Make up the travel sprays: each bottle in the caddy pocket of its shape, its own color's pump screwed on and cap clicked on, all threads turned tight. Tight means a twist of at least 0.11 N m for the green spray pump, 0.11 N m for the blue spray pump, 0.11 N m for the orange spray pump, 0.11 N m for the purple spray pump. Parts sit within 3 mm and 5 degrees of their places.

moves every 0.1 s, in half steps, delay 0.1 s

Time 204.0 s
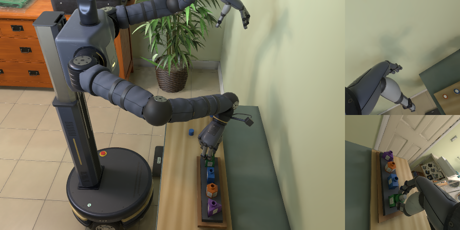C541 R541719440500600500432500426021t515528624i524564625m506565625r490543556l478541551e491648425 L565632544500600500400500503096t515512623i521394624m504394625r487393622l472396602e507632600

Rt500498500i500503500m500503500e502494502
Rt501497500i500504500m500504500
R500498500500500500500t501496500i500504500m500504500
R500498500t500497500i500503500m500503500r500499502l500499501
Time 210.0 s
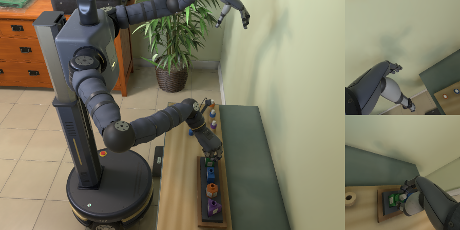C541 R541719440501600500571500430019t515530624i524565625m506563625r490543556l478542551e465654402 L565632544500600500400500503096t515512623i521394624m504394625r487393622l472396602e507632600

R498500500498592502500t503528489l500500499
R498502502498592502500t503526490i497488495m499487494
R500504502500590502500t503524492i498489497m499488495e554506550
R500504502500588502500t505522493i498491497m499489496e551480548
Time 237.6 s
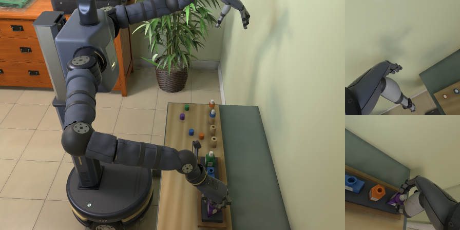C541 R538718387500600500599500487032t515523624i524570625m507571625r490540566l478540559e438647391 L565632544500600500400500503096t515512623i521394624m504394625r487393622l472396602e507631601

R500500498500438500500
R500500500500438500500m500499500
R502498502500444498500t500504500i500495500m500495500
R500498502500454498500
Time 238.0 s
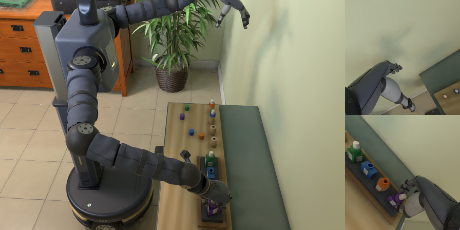C541 R538718387500600500595500532032t515523624i524570625m507570625r490540566l478540559e443648392 L565632544500600500400500503096t515512623i521394624m504394625r487393622l472396602e507631601

R500500502500468500500i500495500m500495500
Rt500503500i500497500
Rt500500501
Rt501511497i499494498m499494497r500500499l501500499
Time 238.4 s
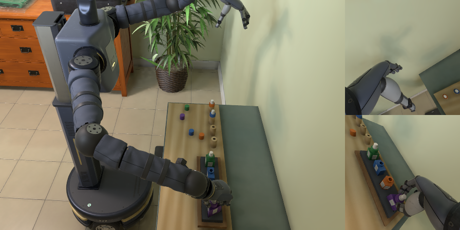C541 R538718387500600500587500549023t515527624i524565625m507565625r490540566l478540559e446649393 L565632544500600500400500503096t515512623i521394624m504394625r487393622l472396602e507631601

Rt502523492i498489496m499489495r500500497l501500497
R498500500500510500500t502524491i498489496m499489495
R498500500500526500500t501521493i498489497m500490496r500500497
R498498498500542500500t502519494r500500497l500500498
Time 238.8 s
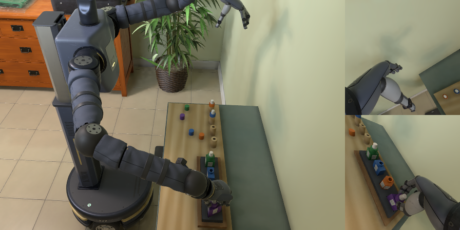C541 R538719387500600500590500544019t515530623i524564625m506563624r490540563l479540557e444649393 L565632544500600500400500503096t515512623i521394624m504394625r487393622l472396602e507631601

R498498500500554500500t502518495m500490497l501500498
R498500500500560500500t502515496i499491498m500492498r500500497l501501498
R498500502500560500500t502513496i499493498m500494498r500500497l500501498
R498500502500560500500t501510497i499495498m500495498l500500498
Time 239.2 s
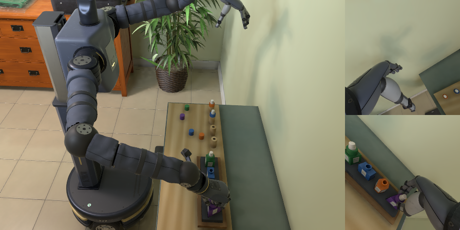C541 R538718387500600500600500505019t515529624i524563625m506563625r490540560l479540554e438648391 L565632544500600500400500503096t515512623i521394624m504394625r487393622l472396602e507631601

R498500502500562500500t501507498i499496499m500497499r500501497l500500498
R500500500500566500500t501506499l500501498
R500500500500570500500t502509498i499495499m500495499
R500500500500576500500r499501499
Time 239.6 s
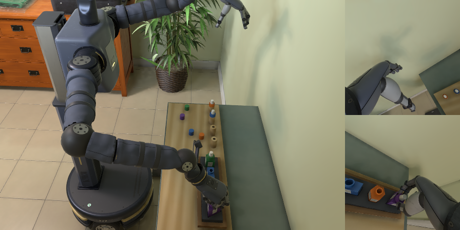C541 R538718387500600500591500458021t514528624i524564625m506564625r490541557l479541552e439648391 L565632544500600500400500503096t515512623i521394624m504394625r487393622l472396602e507631601

R500500500500582500500
R500500502500584500500t502508498m500496498r499501499e560498513
R500500502500584500500t501507498i499496499r500502499
R500500502500584502500m500497499
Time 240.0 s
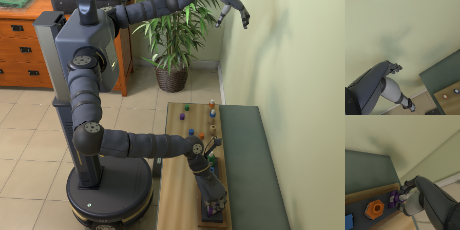C541 R538718387501600500550499413020t515528624i524564625m506563625r490542556l478541551e450648394 L565632544500600500400500503096t515512623i521394624m504394625r487393622l472396602e507631601

R500500502500584502500r500501500e578500530
R500500502500584500500t501509498i499495499m500496499
R500500502500586500500t501510497m500495498
R500500502502584502500
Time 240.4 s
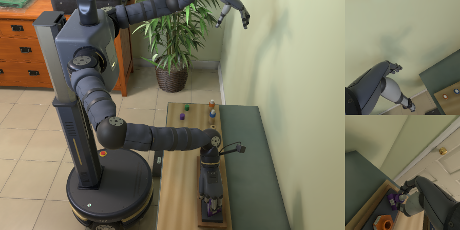C541 R538718387500600499496499400021t515528624i523564625m506564625r490543556l478541551e462648399 L565632544500600500400500503096t515512623i521394624m504394625r487393622l472396602e507631601

R502500502502584500500t502509498
R502500502500584500500e564512549
R500500502500582500500
R500498502500568500500t501510497
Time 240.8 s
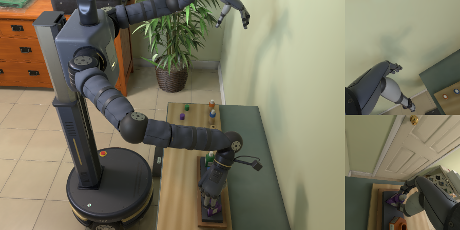C541 R538719388500600500430500428020t515528624i523564625m506563625r490543556l478541551e480652412 L565632544500600500400500503096t515512623i521394624m504394625r487393622l472396602e507631601

R500500502500552500500t501509498m500496499
R500500500500534500500t500504499i500498499m500499499
R500500500500516500500t500499500i500501500m500501500
Rt500498500i500502500m500502500
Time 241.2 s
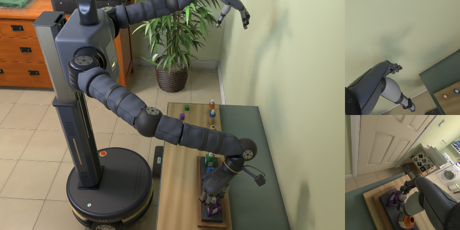C541 R538719388500600500410500457021t515528624i524564625m506564625r490543556l478541551e486655419 L565632544500600500400500503096t515512623i521394624m504394625r487393622l472396602e507631601

Rt500497500i500503500m500503500
R500500500500500500500t500496500i500504500m500504500
Ri500505500m500505500r500498503l500499501
Rr500499503l500498505
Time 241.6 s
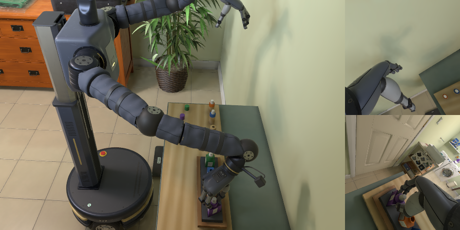C541 R538719388500600500410500457029t515524624i524568625m506568625r490543556l478541551e486655419 L565632544500600500400500503096t515512623i521394624m504394625r487393622l472396602e507631601

Rr500498507
R498498498500488500500l500499503
R499498496500472500500r500500504l501500502
R499500496500450500500r500500502l501500502
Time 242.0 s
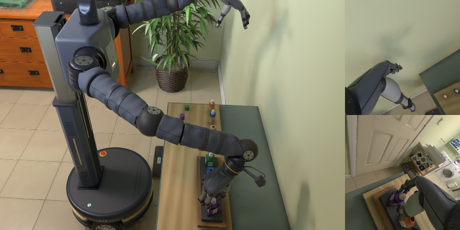C541 R538719388500600500413500451033t515523624i524571625m506570625r490541563l478539556e484654416 L565632544500600500400500503096t515512623i521394624m504394625r487393622l472396602e507631601

R500500498500432500500r500500502e449476452
R500498500500422500500l500500502
R498498500500420500500l500500502
R498500502500418500500r500499501
